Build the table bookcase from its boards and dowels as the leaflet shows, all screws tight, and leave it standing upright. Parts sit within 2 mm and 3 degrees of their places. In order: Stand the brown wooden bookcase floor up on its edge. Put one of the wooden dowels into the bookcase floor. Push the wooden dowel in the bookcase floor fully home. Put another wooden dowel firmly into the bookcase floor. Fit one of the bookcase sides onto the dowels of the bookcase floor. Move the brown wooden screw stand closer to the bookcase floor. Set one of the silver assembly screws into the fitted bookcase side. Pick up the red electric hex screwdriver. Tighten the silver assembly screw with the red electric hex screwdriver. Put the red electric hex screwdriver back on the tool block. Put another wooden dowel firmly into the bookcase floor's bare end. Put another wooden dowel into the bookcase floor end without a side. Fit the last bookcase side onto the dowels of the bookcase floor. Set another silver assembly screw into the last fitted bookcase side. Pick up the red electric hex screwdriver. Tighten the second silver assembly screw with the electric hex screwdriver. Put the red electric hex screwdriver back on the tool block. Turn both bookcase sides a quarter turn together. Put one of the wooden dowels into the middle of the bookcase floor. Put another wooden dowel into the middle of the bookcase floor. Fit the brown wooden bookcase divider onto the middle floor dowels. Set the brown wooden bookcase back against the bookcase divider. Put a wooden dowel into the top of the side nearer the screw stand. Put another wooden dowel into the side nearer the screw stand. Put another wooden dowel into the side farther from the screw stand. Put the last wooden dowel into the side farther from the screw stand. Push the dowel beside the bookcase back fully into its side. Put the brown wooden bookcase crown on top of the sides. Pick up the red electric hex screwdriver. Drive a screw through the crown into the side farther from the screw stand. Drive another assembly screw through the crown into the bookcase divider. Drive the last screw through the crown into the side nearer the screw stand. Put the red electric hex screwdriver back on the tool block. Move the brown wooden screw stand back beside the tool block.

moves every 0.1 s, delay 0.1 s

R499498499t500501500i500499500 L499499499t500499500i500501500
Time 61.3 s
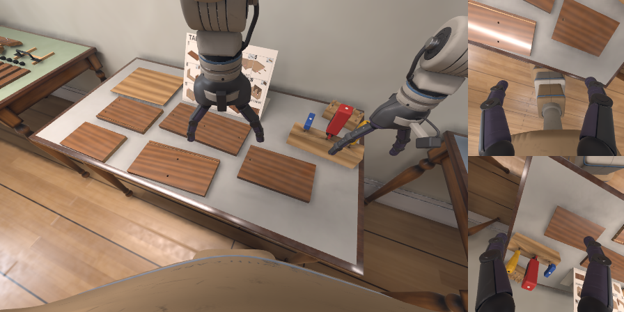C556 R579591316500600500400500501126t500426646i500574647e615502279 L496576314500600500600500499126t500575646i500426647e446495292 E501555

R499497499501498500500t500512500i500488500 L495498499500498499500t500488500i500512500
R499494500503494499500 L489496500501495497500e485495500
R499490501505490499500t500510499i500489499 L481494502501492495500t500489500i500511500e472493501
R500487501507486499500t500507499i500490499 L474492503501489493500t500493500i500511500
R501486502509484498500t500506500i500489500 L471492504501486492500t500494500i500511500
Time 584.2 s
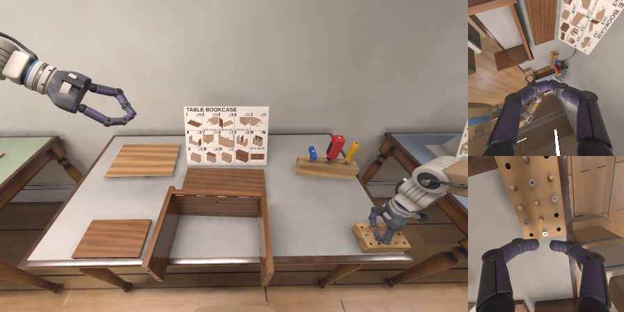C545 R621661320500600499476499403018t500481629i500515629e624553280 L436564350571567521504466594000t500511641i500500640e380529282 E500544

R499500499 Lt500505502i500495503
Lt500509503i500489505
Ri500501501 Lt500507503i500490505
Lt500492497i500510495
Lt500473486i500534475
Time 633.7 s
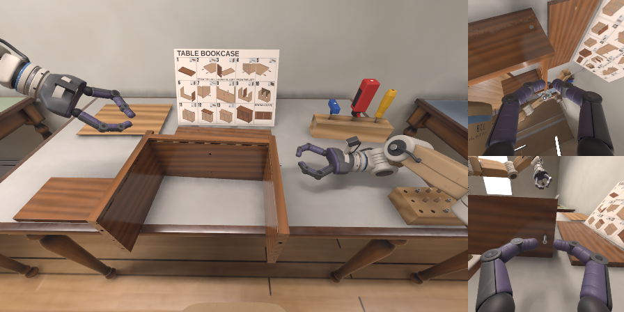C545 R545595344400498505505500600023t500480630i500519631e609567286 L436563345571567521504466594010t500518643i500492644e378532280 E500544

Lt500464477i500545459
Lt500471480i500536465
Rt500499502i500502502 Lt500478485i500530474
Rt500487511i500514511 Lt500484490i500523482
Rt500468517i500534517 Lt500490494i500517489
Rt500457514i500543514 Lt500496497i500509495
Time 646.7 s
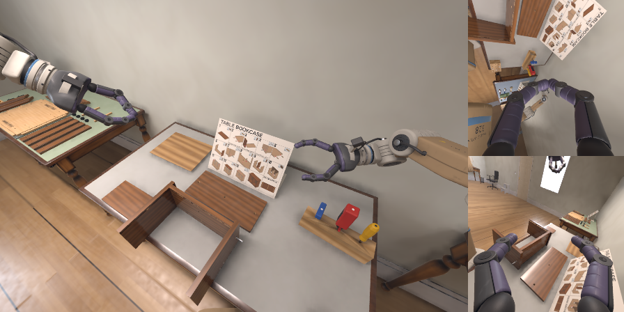C545 R553600347402518501496471596086t500445646i500548647e612559289 L436563350571567521504466594000t500511645i500498645e381531283 E500544

R513506495515495489500t500508500i500495500
R513506495515494489500t500508500i500496500
R513506494514494489500t500508500 Lt500498499i500503499
R513506494514494489500t500501500i500492499 Lt500493497i500509495
R512506494514493490500t500515499i500471494 Lt500491497i500512494
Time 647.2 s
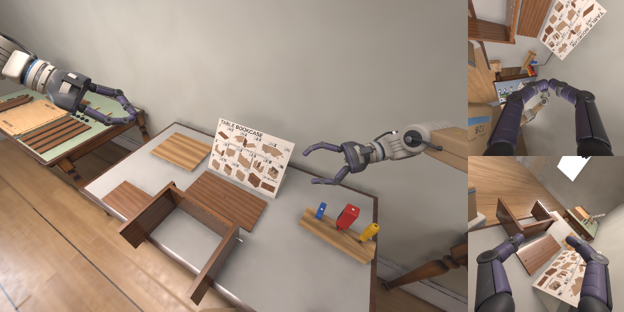C545 R561605345407537499479449583068t500456646i500540646e616552287 L436564350571567521504466594000t500511644i500498645e381531283 E500544

R512507495514492490500t500503500i500496500 Lt500495498i500508496
R512506495513492490500i500508501 Lt500501500i500500501
R513506495513491489500
R512506494513491489500
R512507494513491490500t500499500 Lt500498499i500503498
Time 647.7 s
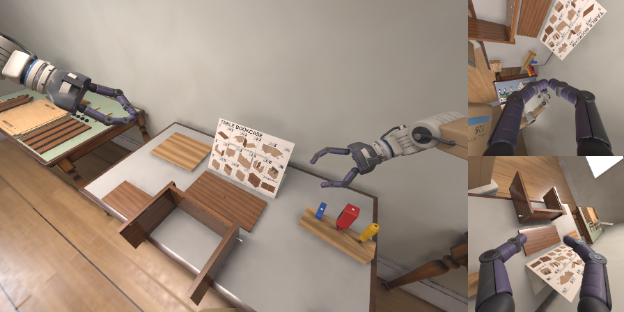C545 R568610343416554497456436563064t500459646i500539646e617545287 L436564350571567521504466594000t500512645i500497645e381531283 E500544

R513507494513490490500 Lt500493497i500509495
R512506495512490490500 Lt500491496i500512493
R512506495512489490500 Lt500498500i500503499
R512507495511489490500 Lt500501501i500499501
R512507495511489490500
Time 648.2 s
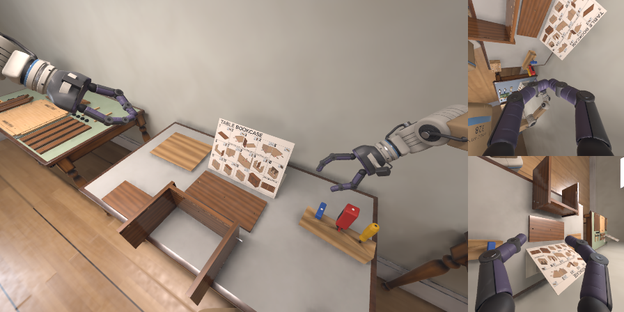C545 R575614341428569496435434537065t500459646i500540646e618539287 L436564350571567521504466594000t500512645i500498645e381531283 E500544

R512507495511488490500
R513506495510487490500 Lt500498499i500503498
R512506495510488490500e496497504 Lt500493497i500509495
R512507495510487490500e495500504 Lt500491496i500512493
R512507494509486490500e495499505 Lt500495498i500508497
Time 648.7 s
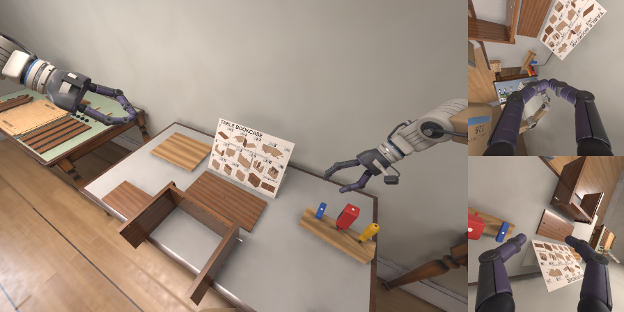C545 R582619339442582496418443508065t500459646i500540646e617535287 L436563350571567521504466594000t500510644i500498644e381530283 E500544

R512507495509486489500e494500504 Lt500501500i500500501
R512507495509486490500e497502503
R513507494508486490500e496502502
R513507494507486490500e497501503 Li500500499
R512507495506485490500e494502505 Lt500495498i500506496
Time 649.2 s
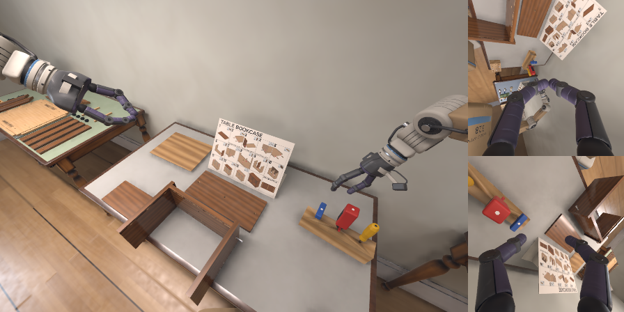C545 R590624337459591496411459477065t500459646i500540646e618535287 L436564350571567521504466594000t500512645i500497645e381531283 E500544

R512507495506485490500 Lt500491496i500512493
R512507495506485490500
R512507495506485490500e497503502 Lt500498500i500502500
R512507495505484490500 Lt500501501i500499501
R512507494504484491500
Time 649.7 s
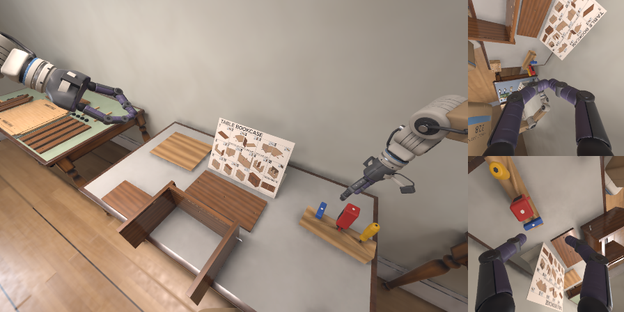C545 R597628336477597497417479449065t500459646i500540646e618535287 L436563350571567521504466594000t500511645i500497645e381530283 E500544

R512507495504484491500e498504503
R512507495504485490500 Lt500498499i500503498
R512507495503485490500 Lt500493497i500509495
R511507495502484491500e497505504 Lt500491496i500512494
R509509496502487492500e496506504 Lt500498499i500503499
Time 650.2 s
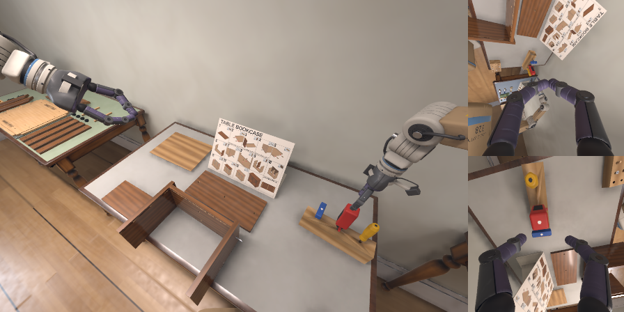C545 R604633334494600499433495426065t500459646i500540646e618537287 L436563350571567521504466594000t500510644i500498644e381530283 E500544

R507513496501491494500 Lt500501500i500500501
R504515497501494497500 Li500499500
R502515498
R501511498 Lt500498499i500503498
Lt500493498i500509496
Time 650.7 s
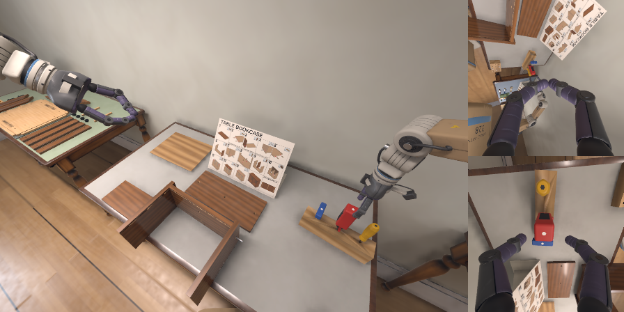C545 R606641333499600500441500420065t500459646i500540646e616541288 L436564350571567521504466594000t500512645i500497645e381531283 E500544

Lt500491497i500512494
Lt500495498i500508497
Lt500501500i500500501
Li500499500
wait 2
Lt500496498i500506497
Lt500491496i500512494
Li500512494
Lt500498500i500502500
Lt500501501i500499501
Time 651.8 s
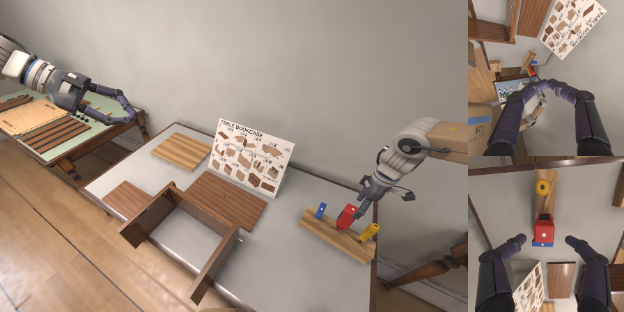C545 R606641333499600500440500420065t500459646i500540646e617541288 L436563350571567521504466594000t500511645i500498645e381531283 E500544

R500500499 Lt500501500
hold
Lt500498499i500503498
R500498498500500499500 Lt500493497i500509495
Lt500491497i500512494
R500500499 Lt500495498i500507497
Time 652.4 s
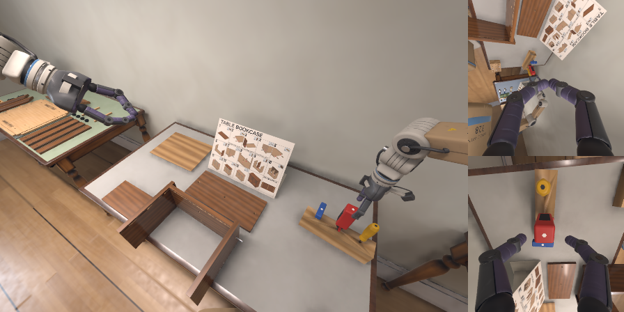C545 R606642333500600500440500420065t500459646i500540646e616541288 L436563350571567521504466594000t500511644i500498644e381531283 E500544

R501510501 Lt500501500i500500501
R502521502500499500500e490521507 Lt500501500i500499500
R502532502
R501537500 Lt500498499i500503498
R500536498 Lt500494498i500509496
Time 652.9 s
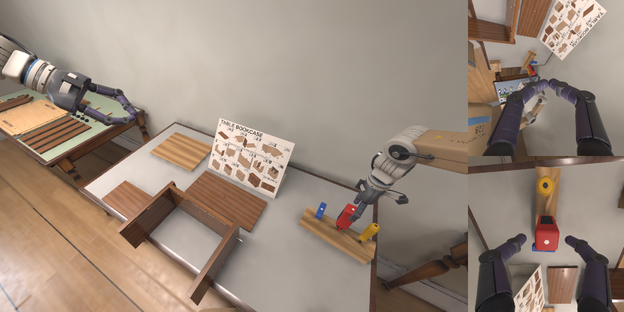C545 R607652335500600499441499419065t500459646i500540646e612551291 L436563350571567521504466594000t500512645i500497645e381530283 E500544

R499532498 Lt500491497i500512494
R500526498 Lt500495498i500507497
R500520498 Lt500501500i500499500
R500515498
R500510499 Li500499500
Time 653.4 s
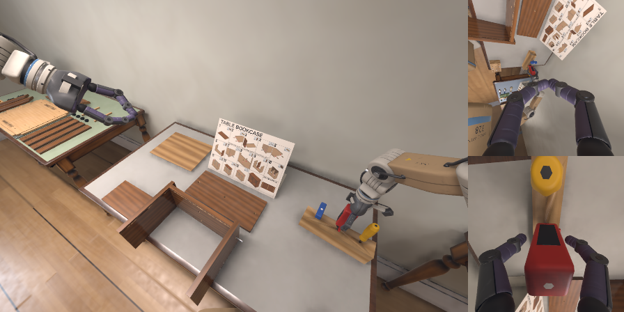C545 R607668334500600499441499419065t500459646i500540646e605562292 L436563350571567521504466594000t500512645i500498645e381530283 E500544

Lt500498499i500503499
R500500498 Lt500494498i500509496
Lt500491497i500512494
Lt500495498i500507497
Rt500505500i500495500 Lt500501500i500499500
hold
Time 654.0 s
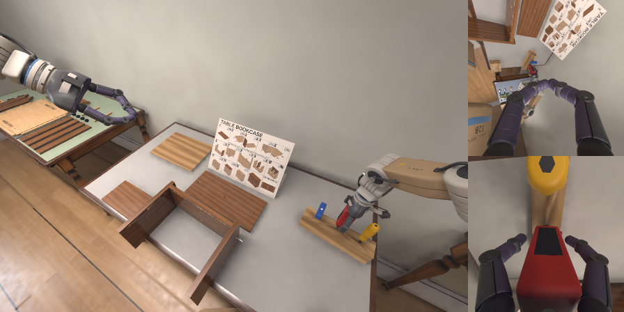C545 R607670335500600500441500419065t500459646i500540646e605563292 L436563350571567521504466594000t500511644i500498644e381530283 E500544

Rt500505500i500495500 Li500499500
Rt500505500i500495500 Lt500498499i500503499
Rt500505500i500495500 Lt500494498i500509496
Rt500505500i500495500 Lt500491497i500512495
Rt500505500i500495500 Lt500495498i500507497
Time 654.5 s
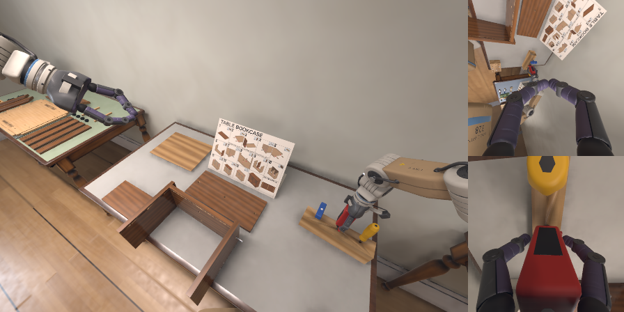C545 R607670335500600500441500419049t500467646i500533646e605563292 L436563350571567521504466594000t500511644i500498644e381530283 E500544

Rt500505500i500495500 Lt500501500i500499500
Rt500505500i500495500 Li500499500
Rt500505500i500499500
Rt500501500i500499500 Lt500498499i500503499
Rt500516495i500476492 Lt500494498i500509496
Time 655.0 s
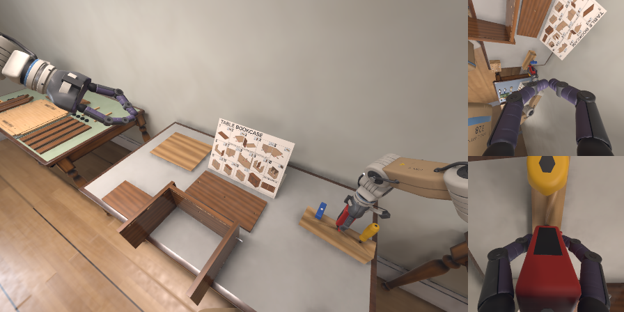C545 R607670335500600500441500419038t500474646i500528646e605563292 L436563350571567521504466594000t500512644i500498644e381530283 E500544

Rt500531486i500455477 Lt500491497i500512494
Rt500541477i500444462 Lt500495498i500507497
Ri500445463 Lt500501500i500499500
Rt500540477i500445463
Li500499500
Lt500498499i500502499
Lt500494498i500508496
Lt500492497i500512494
Lt500495498i500507497
Lt500501501i500499501
R499497498
Lt500501500
Lt500498499i500503499
Lt500494497i500509495
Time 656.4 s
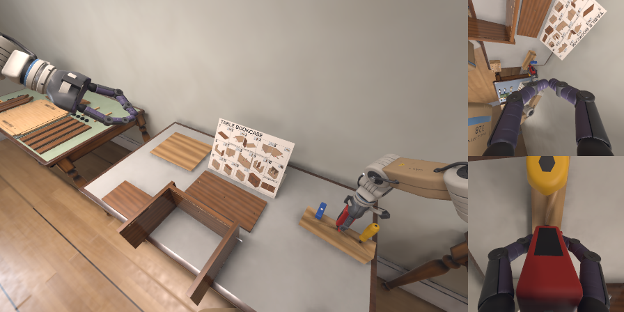C545 R607670335500600500441500419035t500476645i500527646e604563292 L436563350571567521504466594000t500511644i500498644e381531283 E500544

Lt500492497i500512494
R500494498 Lt500495498i500507496
R500488498 Lt500501500i500499500
R500481498
R500474497 Li500499500
R499467497 Lt500498499i500502499
R498461497 Lt500494498i500508496
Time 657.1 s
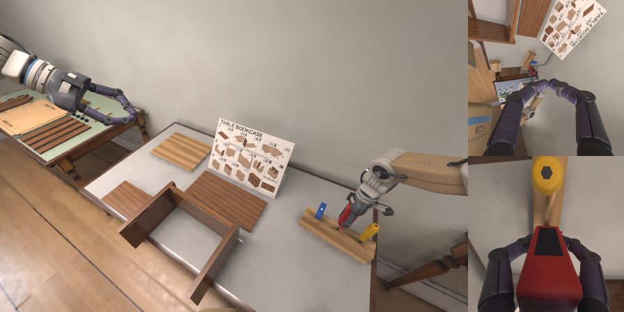C545 R607662334500600500441500419035t500476645i500527646e610555290 L436563350571567521504466594000t500512644i500497645e381531283 E500544

R494461497497503502500 Lt500492497i500512494
R488467496493507504500 Lt500495498i500507497
R482474495489510507500 Lt500501501i500499501
R479480494488512508500
R477484493487513508500 Lt500501500
